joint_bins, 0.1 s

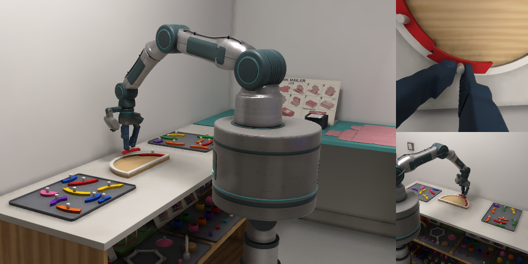R joints 38 73 60 0 47 3, 586 -433 822, 0 0 -100, 65 76 0, 10. Torso joints 289. Base. Camera 69 1396 1332, 11 -97 -23, -99 -12 2

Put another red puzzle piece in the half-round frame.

128 130 127 128 128 128 22 128 128 128 128
